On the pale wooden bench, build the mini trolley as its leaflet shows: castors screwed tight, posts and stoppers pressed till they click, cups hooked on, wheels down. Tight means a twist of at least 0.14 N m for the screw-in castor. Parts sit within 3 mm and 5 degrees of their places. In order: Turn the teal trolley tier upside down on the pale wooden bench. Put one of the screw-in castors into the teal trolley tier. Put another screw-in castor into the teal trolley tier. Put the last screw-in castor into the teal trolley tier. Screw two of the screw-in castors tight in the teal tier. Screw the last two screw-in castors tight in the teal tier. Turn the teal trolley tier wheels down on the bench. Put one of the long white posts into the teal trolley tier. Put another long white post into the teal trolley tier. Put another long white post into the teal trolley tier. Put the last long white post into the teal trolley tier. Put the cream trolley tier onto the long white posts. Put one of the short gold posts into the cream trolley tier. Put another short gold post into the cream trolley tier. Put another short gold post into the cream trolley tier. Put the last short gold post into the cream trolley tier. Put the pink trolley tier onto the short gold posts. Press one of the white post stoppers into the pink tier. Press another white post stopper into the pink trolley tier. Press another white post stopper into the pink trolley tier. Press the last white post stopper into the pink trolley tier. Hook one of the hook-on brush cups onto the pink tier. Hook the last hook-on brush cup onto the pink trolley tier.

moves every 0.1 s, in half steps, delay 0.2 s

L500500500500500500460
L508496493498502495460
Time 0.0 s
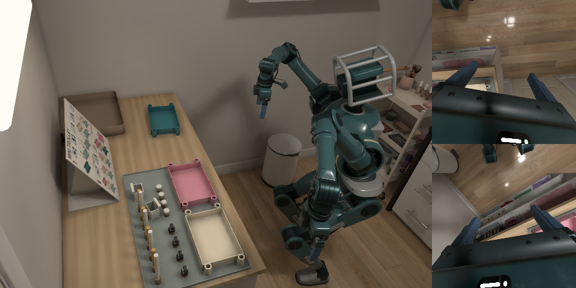C538 R562705578501600500502500400110e595661643 L583715409500600500503500400110e600654482

L521488484493506488460
L545474466484512472460
L569456449476518457460
L587434440471522441460
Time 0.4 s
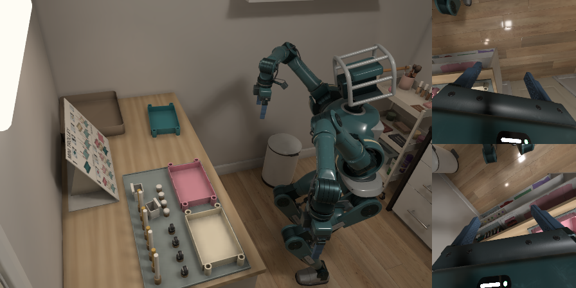C538 R562705578501600500502500400110e595661643 L586714407506600497500497400088e600655482

L595414437468524429460e477526507
L588392447470526421500
L574374463475522419500
L556360485480518417500
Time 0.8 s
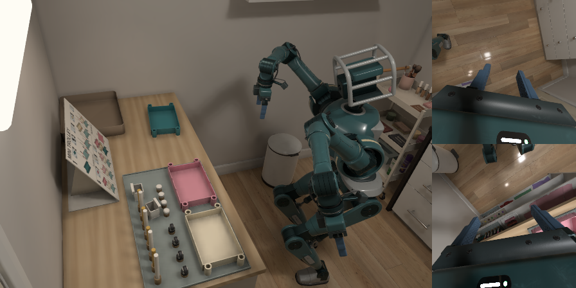C538 R562705578501600500502500400110e595661643 L604699395545585474479482404052e596659482

L540354504485512417500e472532522
L521348526487506416500e473532524
L501346543489500417500e473534524
L484350561493492419500e474538525
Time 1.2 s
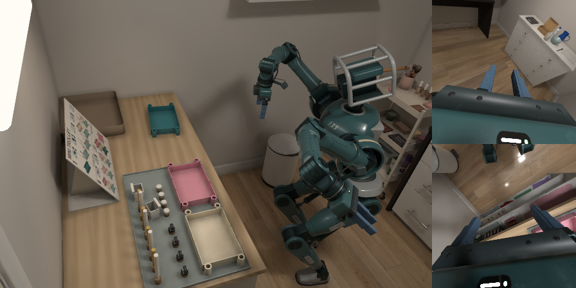C538 R562705578501600500502500400110e595661643 L615670393580544458459489410034e590666486

L471358577495486424500e475538524
L460368592495478428500e477538524
L450380603495472433500e480538523
L443394612494468439500e481536524
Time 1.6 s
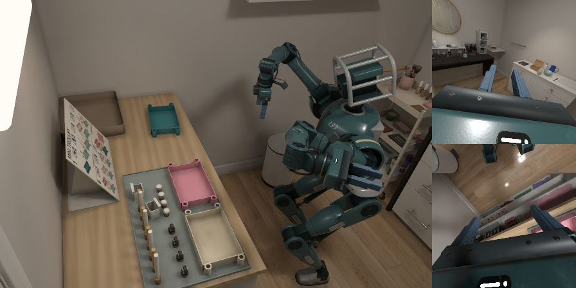C538 R562705578501600500502500400110e595661643 L611640407593494463464507407034e585672491

L439408621493464446500e483536525
L435424629491460454500e485536522
L432438631491458460500e488534521
L432452636488454465500e489532519
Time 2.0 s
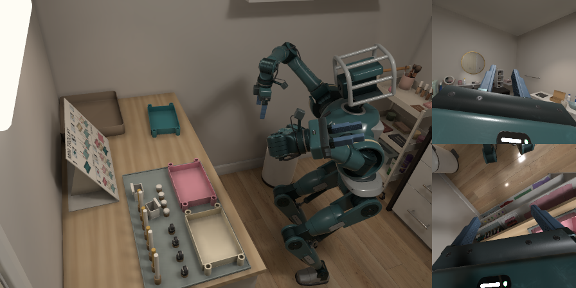C538 R562705578501600500502500400110e595661643 L599619431588455486491514401034e581680496

L432464640485452471500e490530520
L432478645485448477500e491532518
L433492647481446484500e492532516
L435508648478446491500e493532514
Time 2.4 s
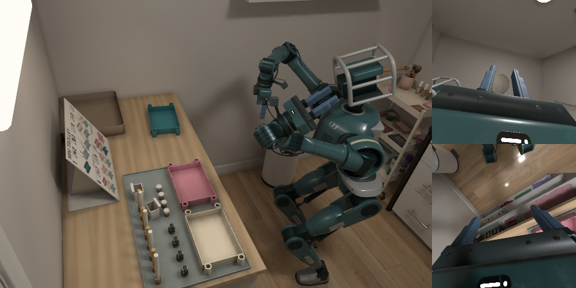C538 R562705578501600500502500400110e595661643 L585610459575436517526504403034e579686500

L436520649475444497500
L437536647473444505500e491544500
L441550645469444514500e492552485
L443568639463444522500e494556471
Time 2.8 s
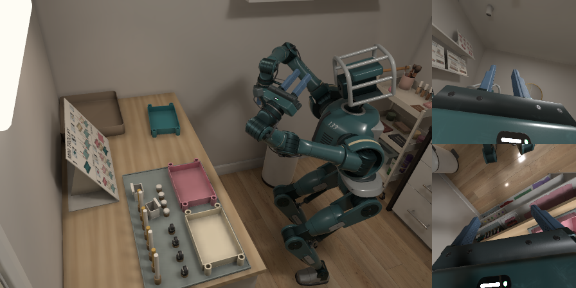C538 R562705578501600500502500400110e595661643 L571612490558438553560488421034e577693504

L445584631459444529500e496554458
L447602619455448538500e499548448
L448614606449452544500e504540437
L452624585444456551500e509530422
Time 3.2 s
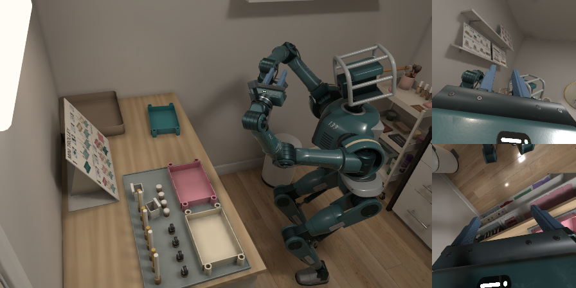C538 R562705578501600500502500400110e595661643 L559627518539465585587485454034e576704499

L453632564442462554500e513522419
L457636537439472557500e520510414
L460636514436480558500e525504417
L465634485434486557500e529492414
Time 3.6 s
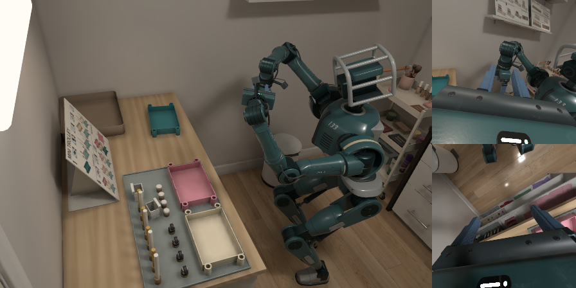C538 R562705578501600500502500400110e595661643 L549653535516511598598507483034e578711485

L468630465433492556500e535490415
L473624440430498553500e539478415
L479618421428504547500e546476414
Re502498501 L486610400428510543500e555470415
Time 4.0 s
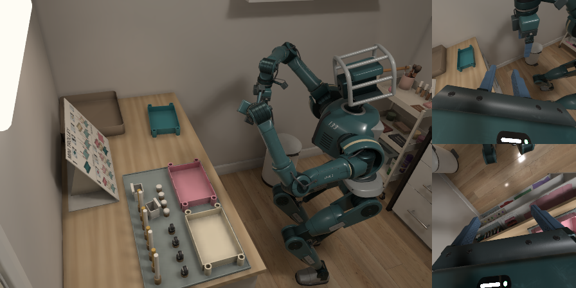C538 R562705578501600500502500400110e595661643 L541681531495557582590538480034e583710468

L495602386429516537500e557474423
L504594373427518531500e562480428
L514584367430520524500e565480434
L524576363432524516500e571486437
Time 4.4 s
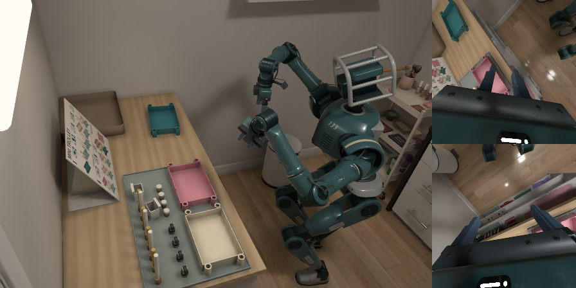C538 R562705578501600500502500400110e595661643 L539704509479587545575544451034e594705451

L533572363436526509500e569500445
L538560376443526503500
L541556389452522499500
L533540414463518498500
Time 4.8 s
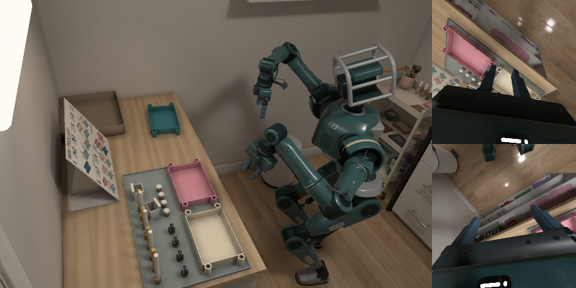C538 R562705578501600500502500400110e595661643 L545719481473596506560521423034e609703438

L524526442475512497500
L512514470486506497500
hold
L501500498
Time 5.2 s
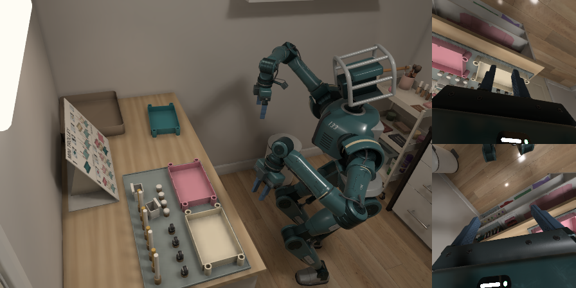C538 R562705578501600500502500400110e595661643 L551727465474596486550501413034e619705431

L500498500500500500500
hold
B503499499
B510495495
B520489489
B531483483
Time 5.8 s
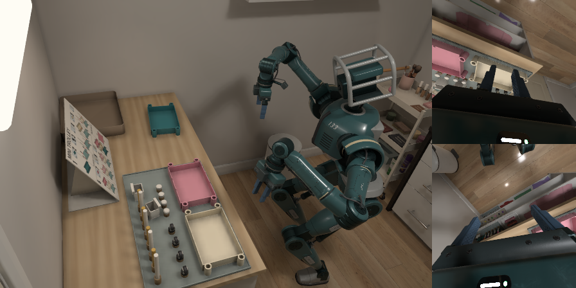C538 R562705578501600500502500400110e595661643 L551727465474595485549500413034e620706431

B541478478
B548475474
L499502502 B553472471
B557469469
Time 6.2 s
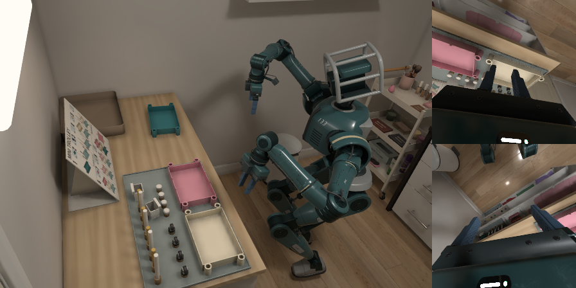C538 R552705588501600500498500400110e587661652 L536727476473595487546500411034e602706439

B560467468
B561467467
B559468468
B556469470
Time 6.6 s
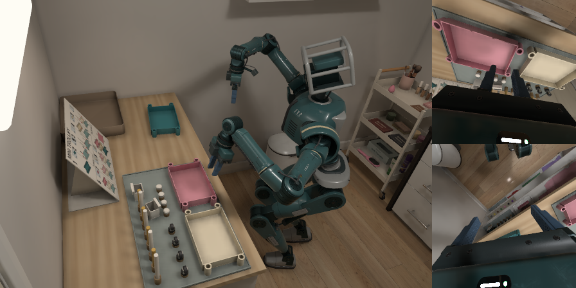C538 R531705611501600500489500401110e572661671 L505727500473596489538500407034e569706457

B550472473
B544476476
B536481480
B527486485
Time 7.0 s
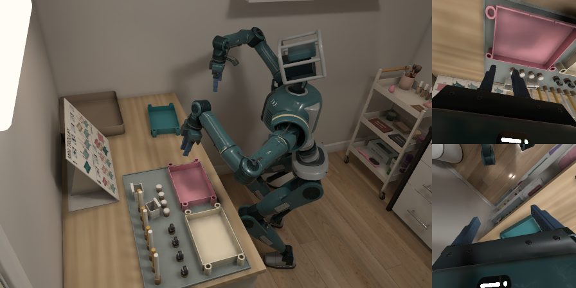C538 R512705635501600500480500402110e559661692 L477727527472596491529500404034e536706479

B516492491
hold
hold
hold
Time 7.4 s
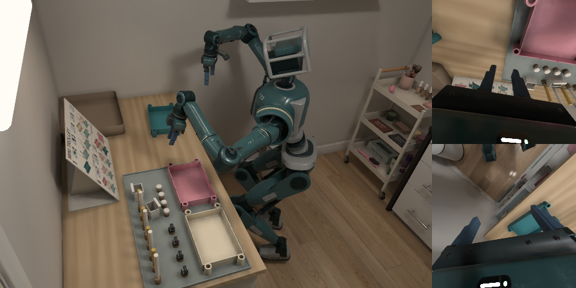C538 R504705648501600500476500403110e553661703 L463727542472596492525500403034e521706491

hold
hold
hold
L499500502
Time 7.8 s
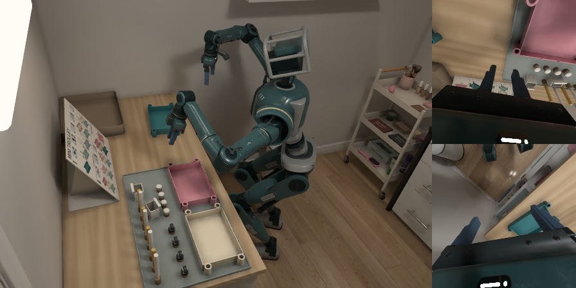C538 R504705648501600500476500403110e553661702 L464727542471596493525500403034e521706491

L498502513
L496506527
L491510551
L486514575
L482518596e449486560
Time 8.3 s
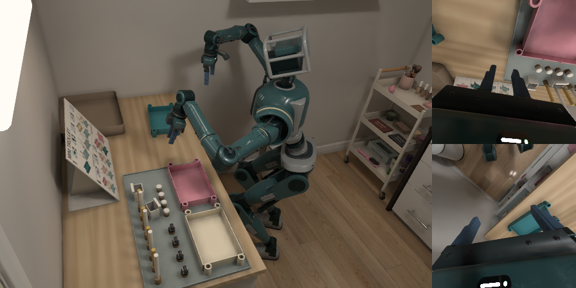C538 R504705648501600500476500403110e553661702 L463728544471596493525500403034e519706493

L481520608e446482569
L479518612e446482578
L477520616502502501500e450484585
L477522616e455484592
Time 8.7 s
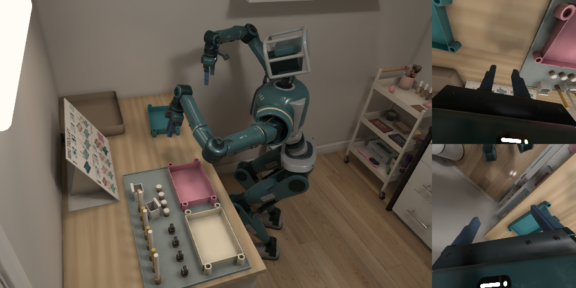C538 R504705648501600500476500403110e553661702 L460731562471595492525500403034e509704504

L479524617e459496598
L481524613
L481526604
L485530582
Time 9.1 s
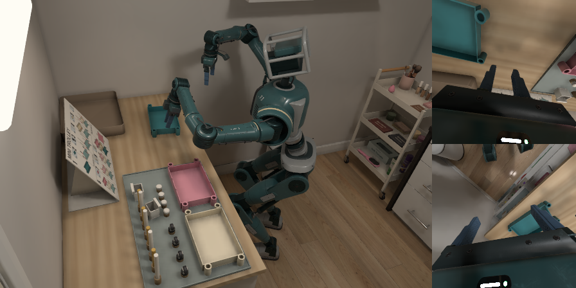C538 R504705648501600500476500403110e553661702 L455736586471595492524500403034e499701523

L489532559
L493526532500502500500
L497520512
hold
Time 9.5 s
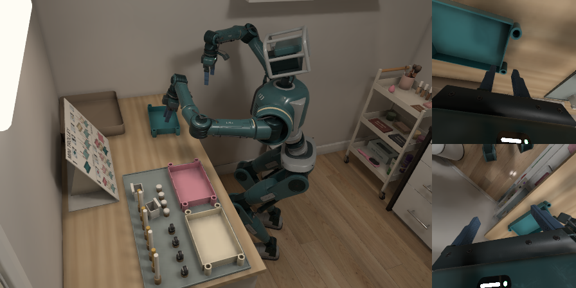C538 R504705648501600500476500403110e553661702 L452741604471595493524500403034e495703539

L500504500
hold
hold
hold
L504508497501500498492
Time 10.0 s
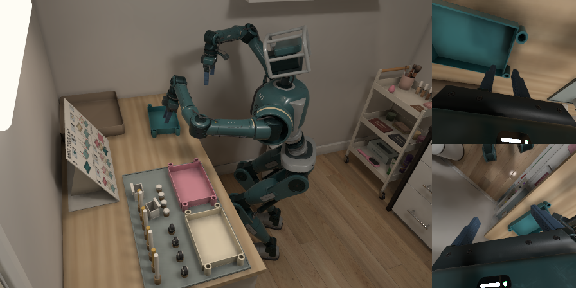C538 R504705648501600500476500403110e553661702 L451744606471595493524500403034e494704541

L507520495
L508536493
L508546493
L506554496
L500554500502500501500
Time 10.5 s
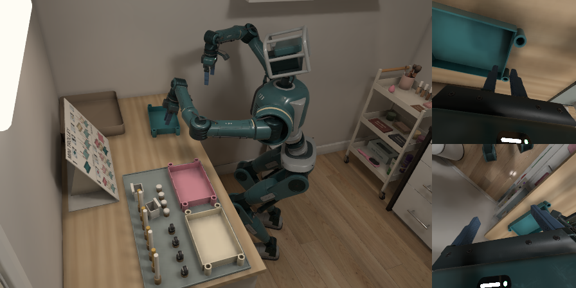C538 R504705648501600500476500403110e553661702 L452748605472596493524500403026e495706539

L500548500
L500538500
L500524500
L500514500
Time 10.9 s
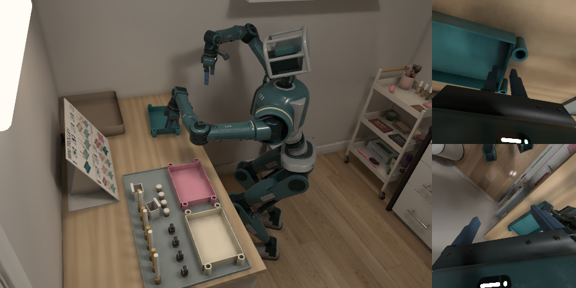C538 R504705648501600500476500403110e553661702 L453759604471596494523501403026e495711538

L500506500
hold
hold
L500500500500500500474
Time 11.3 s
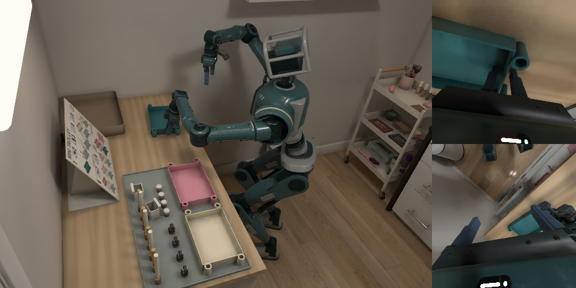C538 R504705648501600500476500403110e553661702 L453762604471596494523501403026e495713538

hold
hold
hold
hold
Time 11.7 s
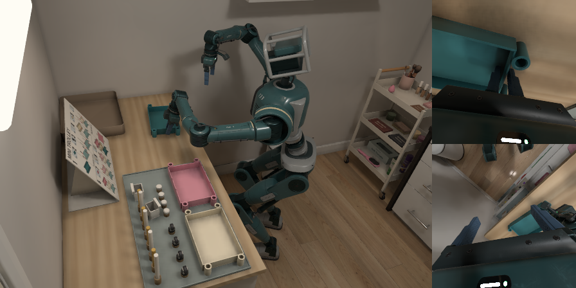C538 R504705648501600500476500403110e553661702 L453762604471596494523501403012e495713538

hold
hold
hold
R500494500500500500460 L500494500
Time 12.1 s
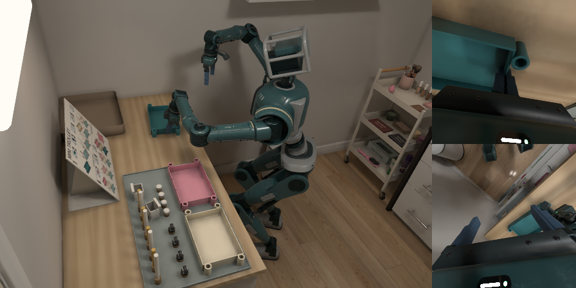C538 R504705648501600500476500403110e553661702 L453762604471596493523500403003e495713538

R500484500500500500460 L500486500
R500472500500500500460 L499470502
R501462498500500500460 L499454502
R501458498500500500460 L499436502
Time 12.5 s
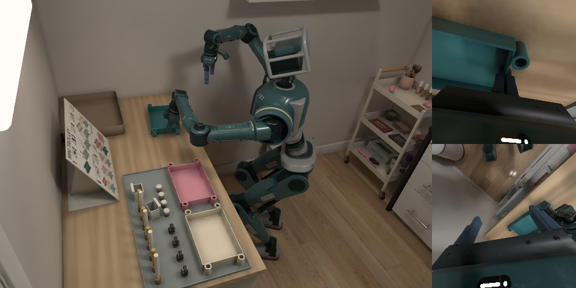C538 R504703648501600500476500403098e553660702 L453761604472596493523500403003e495712538

R503458499500500500466 L500428500
R502468501 L500430500
R500478500 L502440501
L500456500
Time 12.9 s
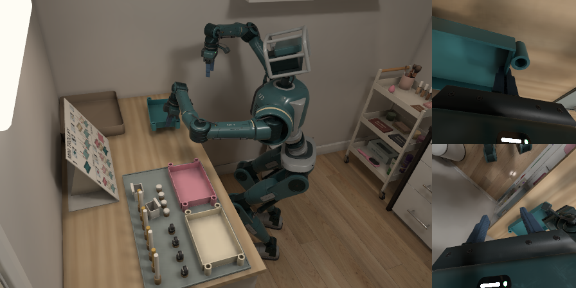C538 R504695648501600500476500403062e554658700 L453750604472596493523500403003e495707538

R500496500 L500472500
L500486500
hold
hold
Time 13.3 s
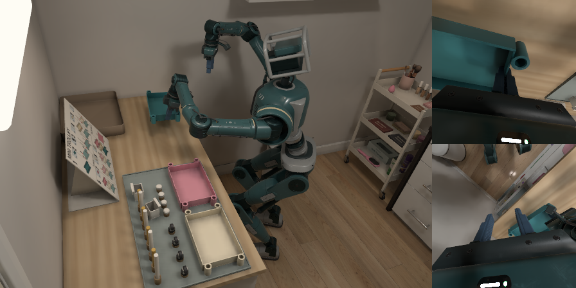C538 R504692648501600500476500403046e554657699 L453740604472596493524500403003e495702539

hold
B501501505
B507504517
B514508535
B521511552
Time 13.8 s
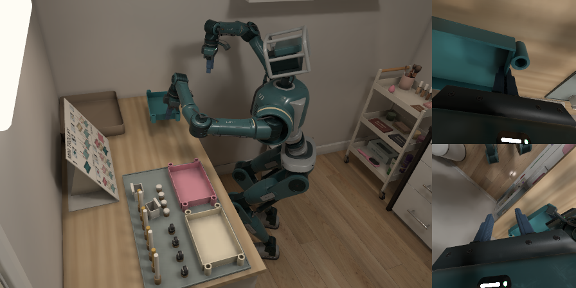C538 R504692648501600500476500403046e553657699 L453740604472596493524500403003e495702539

B525513562
B526514565
B524514562
B520512551
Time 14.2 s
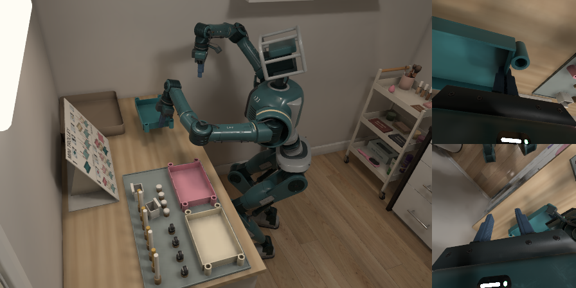C538 R490692633501600500489500401046e533657690 L446740582473596489536500407003e496702524

L502498501502500501500 B514508535
B507503516
hold
hold
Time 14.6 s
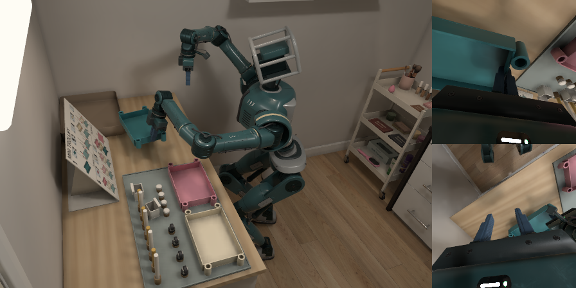C538 R477692613501600501504500400046e511657676 L441740556475596486550500413003e499702506

hold
hold
hold
hold
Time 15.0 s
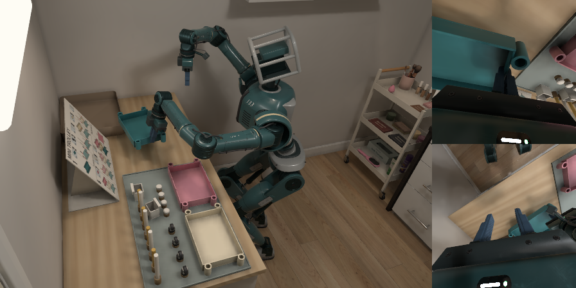C538 R477692613501600500505500400046e510657676 L441740556475596485550500414003e500702506

R500504500495504496500 L504494506505498498500
R500508500490508488500 L508490515512494497500
R500512500482514478500 L514482531521488493500
R498516499474520467500 L519476543528482489500
R496518500467526457500 L523466553534476485500
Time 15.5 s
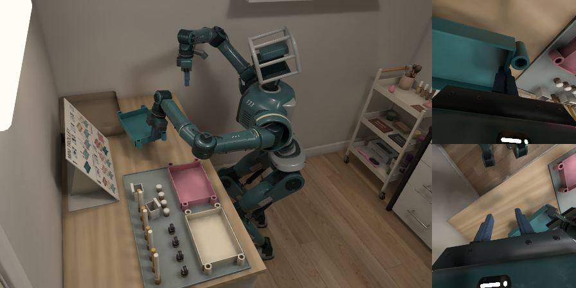C538 R477693613507600496501495400046e509658677 L442739558477597490553504415003e500702506

R492518503464532451500 L527462560539474483500
R489514504463534449500e485554540 L528456562541472480500
R485510508463534449500 L528454561540470477500
R480506513465536448500 L527454558537468474500
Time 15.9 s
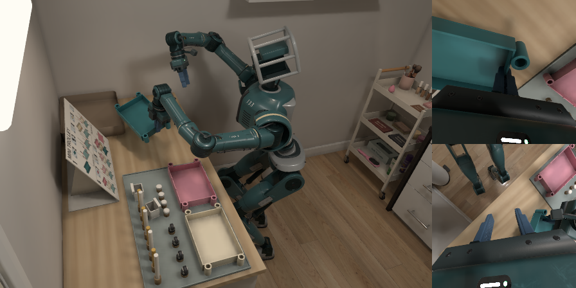C538 R476697613533589469476476406046e505668683 L447732569488599511568516428003e498702508

R475504519465536448500 L526456557535470475500
R467502526466536446500 L524454556535470475500
R461500534466536446500 L524452552533470474500
R453502542465538443500e508554537 L521454548532470471500
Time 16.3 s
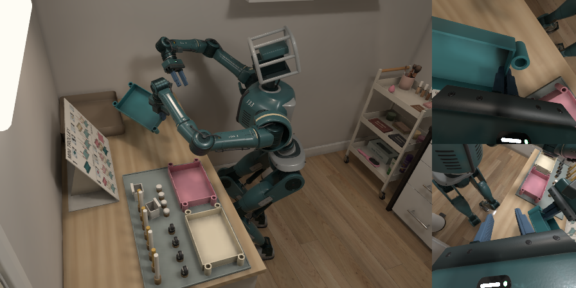C538 R471698616550561439443469424046e503680691 L452723581501594534585517450003e497703511

R450504549465538443500 L517456546531470468500
R449506551469536445500 L514458545529470467500
R453506546473534451500 L512458544527470467500
R466506528478526463500 L511460541526470466500
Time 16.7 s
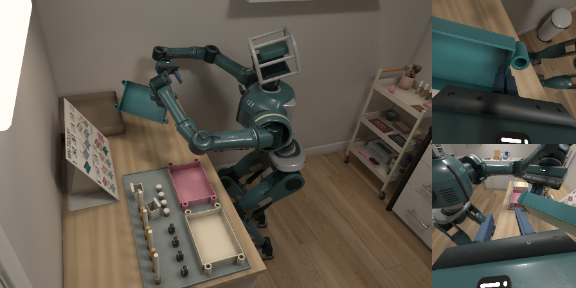C538 R462699625547523415416483449046e504692699 L456714591511583555596505474003e496704514

R481504511485518475500 L508462537526472466500
R495502493493508488500 L506464534526472466500
R502502487 L502468532525472463500
L501472530523472462500
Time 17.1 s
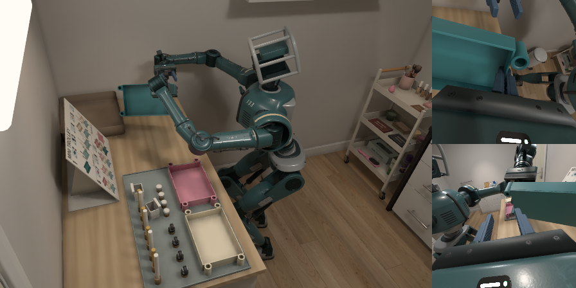C538 R455700630534501406406500466046e507700704 L458706600517568572598482494003e496707515

R502500496500500500500 L498474528521474461500
L493476523521474461500
L490478522522474460500
L487484518520476459500
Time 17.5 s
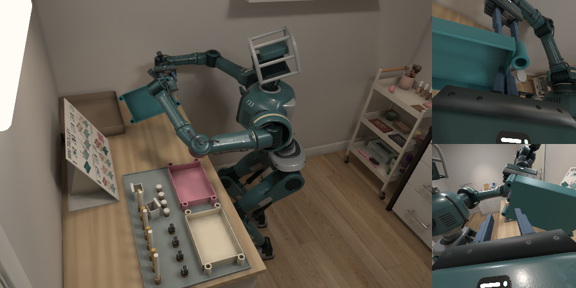C538 R456700628534500406406500466046e507700704 L458700606518551584589455508003e496711516

L486486515520476459500
L484490514520478459500
L481492511518478458500
L478496509519480456500
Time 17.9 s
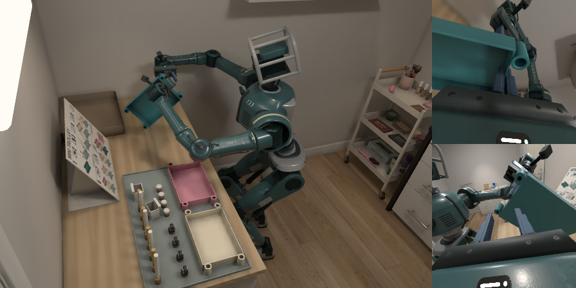C538 R456700628534500406406500466046e507700704 L456697610514532593568428514003e496716515

L477498507519480456500
L473502505519480456500
L472504502517480455500
L471510499517482455500
